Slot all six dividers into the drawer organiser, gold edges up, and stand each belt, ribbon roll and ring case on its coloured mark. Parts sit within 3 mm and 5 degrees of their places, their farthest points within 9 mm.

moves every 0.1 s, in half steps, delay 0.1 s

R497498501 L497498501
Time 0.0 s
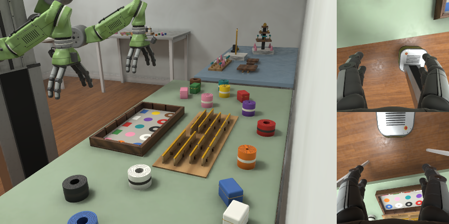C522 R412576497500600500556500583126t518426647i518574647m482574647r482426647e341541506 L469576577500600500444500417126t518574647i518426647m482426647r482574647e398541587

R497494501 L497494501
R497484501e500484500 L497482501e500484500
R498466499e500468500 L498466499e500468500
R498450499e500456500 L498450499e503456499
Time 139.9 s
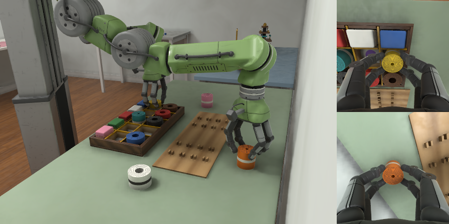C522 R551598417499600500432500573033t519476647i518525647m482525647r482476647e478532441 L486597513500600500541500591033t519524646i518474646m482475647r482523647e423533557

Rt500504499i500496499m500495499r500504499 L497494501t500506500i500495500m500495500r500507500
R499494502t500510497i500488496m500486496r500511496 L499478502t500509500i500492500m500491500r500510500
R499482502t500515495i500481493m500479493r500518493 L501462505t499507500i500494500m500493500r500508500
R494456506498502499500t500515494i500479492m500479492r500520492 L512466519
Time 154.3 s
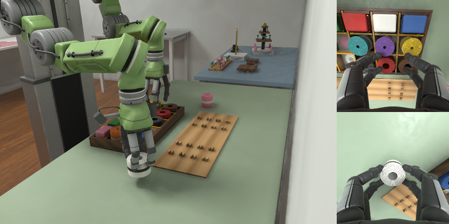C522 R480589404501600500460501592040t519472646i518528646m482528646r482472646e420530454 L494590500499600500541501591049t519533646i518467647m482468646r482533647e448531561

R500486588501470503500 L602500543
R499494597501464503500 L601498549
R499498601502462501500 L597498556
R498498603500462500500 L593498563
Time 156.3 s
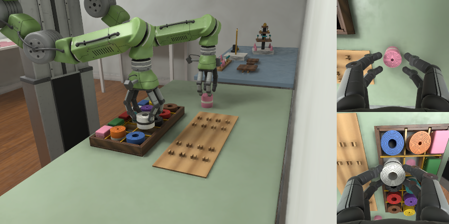C522 R481590461500600500409500541040t519472646i518528646m482528646r482472646e405535476 L539594531500600500541500591045t519531646i518470647m482470646r482530647e465535552

R497540501 L498518499i500499500m500499500r500501500
R497536501 L497514501
R497524501 L497506501
R497512501
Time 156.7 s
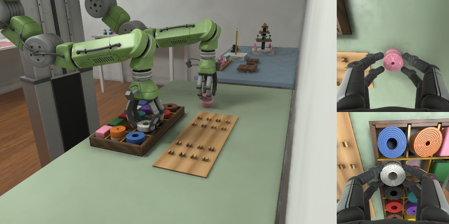C522 R481598461500600500409500541040t519472646i518528646m482528646r482472646e405538476 L539598531500600500541500591043t519530646i518471646m482471646r482529646e465536552

R497504501
hold
hold
Rt500507498i500490498m500490498r500510498 L498502499t500496500i500504500m500504500r500496500
Rt500501500i500499500m500499500r500501500
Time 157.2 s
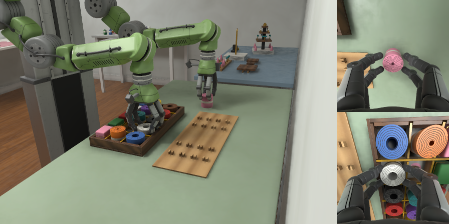C522 R481599461500600500409500541040t519472646i518528646m482528646r482472646e405538476 L539598531500600500541500591044t519530646i518470646m482471646r482529646e465536552

Rt500499500i500501500m500501500r500499500 L497502501t500496500i500504500r500496500
R498498499t500498500i500501500m500501500r500498500 Lt500496500i500504500m500504500r500496500
Rt500497500i500502500m500502500r500498500 Lt500496500i500504500m500504500r500496500
R498494499t500496500i500503500m500502500r500497500 Lt500496500i500504500r500496500
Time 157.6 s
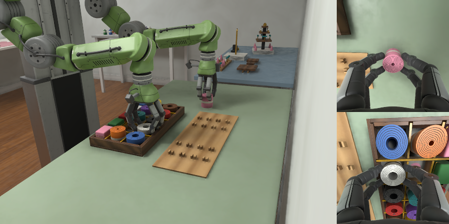C522 R480599461500600500409500541043t519471646i518530646m482530646r482470646e405538476 L539598531500600500541500591034t519525646i518475646m482475646r482525646e465536552

R497476498t500489500i500509500m500509500r500491500 Lt499500500i500501500m500501500r500499500
R494456494t500489500i500509500m500509500 L500496500t500495499i500508498m500508498r500492498
R484454484t500494500i500506500m500506500r500494500 L497486501t500490497i500516495m500516495r500484495
R470464469i500502500r500498500 L497470498t500486495i500520493m500520493r500480493
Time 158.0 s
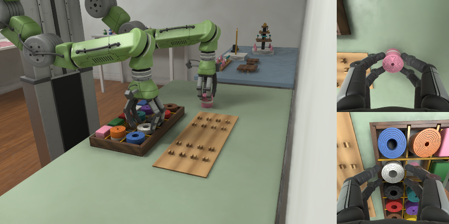C522 R480593460501600500409500541061t519461646i518538647m482538647r482463646e404536476 L539598531500600500541500591031t519524647i518476646m482476646r482523646e465536552

R453480445 L492446491
R438492427 L484426479
R429498415 L469428461502502501500
R425500410 L457444443
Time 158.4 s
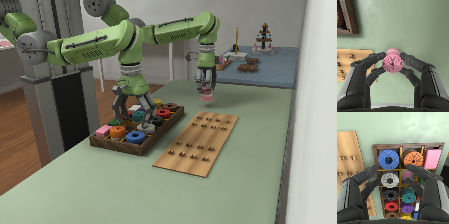C522 R470590449501600501409500541062t519461646i518539647m482538647r482462646e397535476 L538587528500600500541500591029t519523646i518478646m482478646r482522646e464531551

R425500410 L443470427502500501500
R425500410 L434488418
R425500410 L428498417
R424500407 L425500417
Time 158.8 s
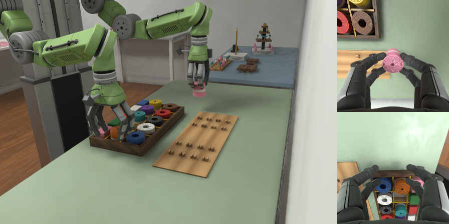C522 R455590430501600501409500541062t519461646i518539647m482538647r482462646e394534476 L526581513500600501541499591029t519523646i518478646m482478646r482522646e459528551

R423500409 L422500420
R425500410e507488481 L418500422
R425498410 L414500425
R426498408 L412500428
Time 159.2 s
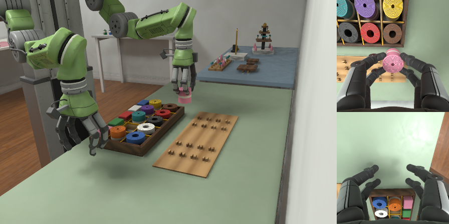C522 R440590412501600501409500541062t519461646i518539647m482538647r482462646e395532472 L510581497500600501541498591029t519523646i518478646m482478646r482522646e456526551

R432500419 L410502432
R443500430 L409500433
R459500451 L407500437
R473498471 L405500440
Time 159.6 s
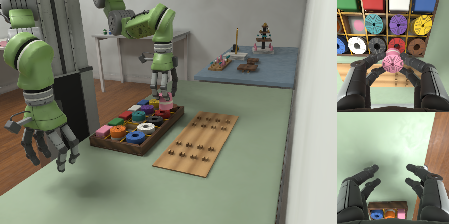C522 R428590396501600501409500541062t519461646i518539647m482538647r482462646e396531465 L492581483501600501541498591029t519523646i518478646m482478646r482522646e456524549

R486498487 L404498446
L408500451
L419506460
L435512469
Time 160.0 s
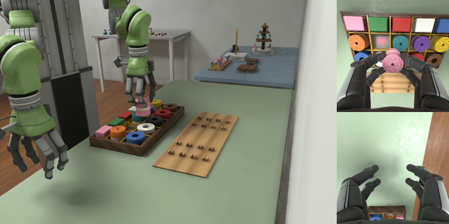C522 R425590393500600501409500541062t519461646i518539647m482538647r482462646e396531464 L474581472501600501541498591029t519523646i518478646m482478646r482522646e455523545

L458516480
L478520490
L492514498
hold
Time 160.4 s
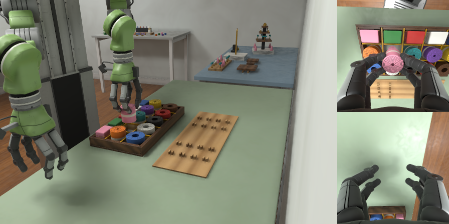C522 R425590393500600500409500541062t519461646i518539647m482538647r482462646e396531464 L466585468500600501541499591029t519523646i518478646m482478646r482522646e455524543

hold
hold
hold
hold
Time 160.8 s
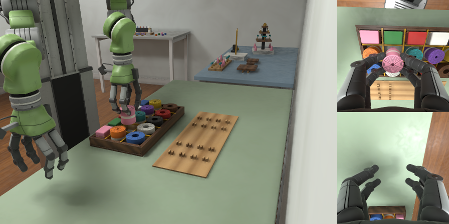C522 R425590393500600500409500541062t519461646i518539647m482538647r482462646e396531464 L466585468500600501541499591029t519523646i518478646m482478646r482522646e455524543

R500498504 L501500503
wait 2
R501498503
hold
L501500503
L500510504
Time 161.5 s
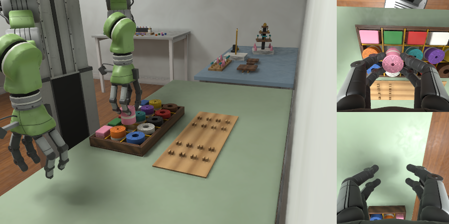C522 R425590393500600500409500541062t519461646i518539647m482538647r482462646e396531464 L466586468500600501541499591029t519523646i518478646m482478646r482522646e455524543

L500522504498500499500
L500530504
L501534503
L499536502
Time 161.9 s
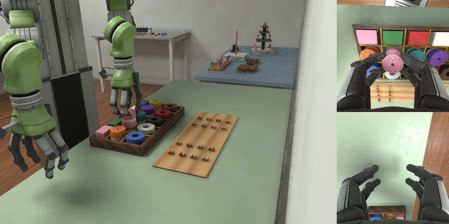C522 R425590393500600500409500541062t519461646i518539647m482538647r482462646e396531464 L466590468500600500541500591029t519523646i518478646m482478646r482522646e454526544

L499536502
L499524502
L499512502
L500506504
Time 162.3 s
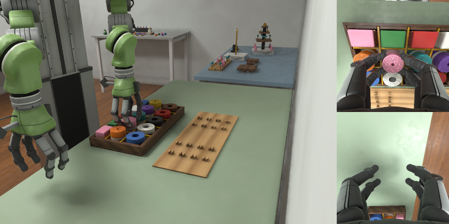C522 R425590393500600500409500541062t519461646i518539647m482538647r482462646e396531464 L466596468500600500541499591029t519523646i518478646m482478646r482522646e454528544

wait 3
L499498502t500494498i500509497m500509497r500491497
Lt500501500i500501500m500501500r500499500
L499496502i500499500m500499500r500501500
Lt500501500i500498500m500498500r500501500
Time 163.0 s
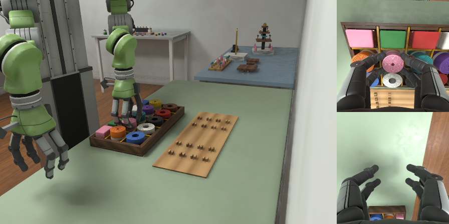C522 R425590393500600500409500541062t519461646i518539647m482538647r482462646e396531464 L466597468500600500541500591031t519524646i518477646m482477646r482524646e454528544

Lt500501500i500498500m500498500r500502500
L501496503t500503500i500498500m500498500r500502500
L501480503t500510500i500491500m500491500r500510500
L502462504t500514500i500486500m500486500r500514500
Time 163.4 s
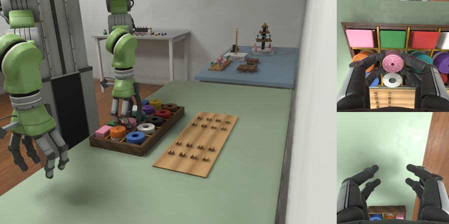C522 R425590393500600500409500541062t519461646i518539647m482538647r482462646e396531464 L466596468500600500541500591036t519526646i518474646m482474646r482526646e454528544

L509440512t499513500i500486500m500485500r500515500
L520426521i500490500r500510500e501482514
L535420535e501488522
L549424547t500502500e499494525
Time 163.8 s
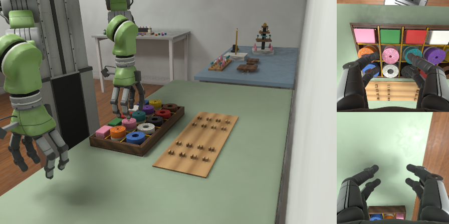C522 R425590393500600500409500541062t519461646i518539647m482538647r482462646e396531464 L469584470500600500541500591064t518540646i518460646m482460646r482540647e454525547

L563442560e499496530
Re500498500 L570464566502498501500e496508530
Re500496500 L573484570e493512528
Re500496500 L571496569e490512524
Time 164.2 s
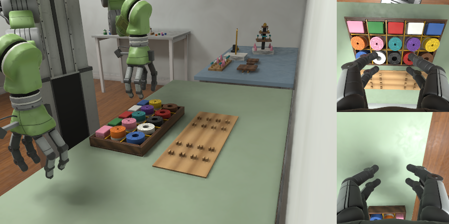C522 R425590393500600500409500541062t519461646i518539647m482538647r482462646e396531464 L482573482500600499541501591067t518542646i518459646m482459646r482541647e454526553

L562500561
L551500551
L534500536
L521500524
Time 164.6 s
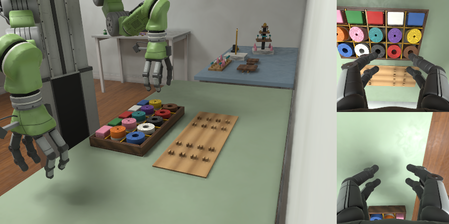C522 R425590393500600500409500541062t519461646i518539647m482538647r482462646e396531464 L494573493499600500540501591067t518542646i518459646m482459646r482541647e452526556

L509500512
hold
L499500502
hold
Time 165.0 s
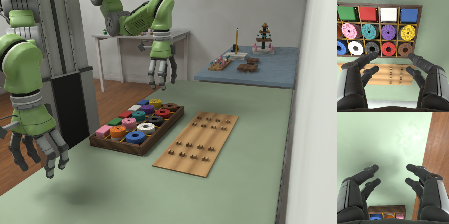C522 R425590393500600500409500541062t519461646i518539647m482538647r482462646e396531464 L496573495500600500540500591067t518542646i518459646m482459646r482541647e452526556

hold
hold
hold
hold
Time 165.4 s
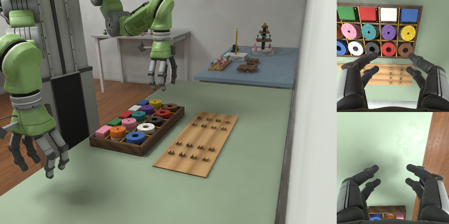C522 R425590393500600500409500541062t519461646i518539647m482538647r482462646e396531464 L496573495500600500540500591067t518542646i518459646m482459646r482541647e452527556

hold
hold
hold
hold
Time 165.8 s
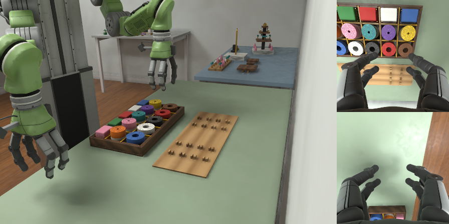C522 R425590393500600500409500541062t519461646i518539647m482538647r482462646e396531464 L496573495500600500540500591067t518542646i518459646m482459646r482541647e452527556

done
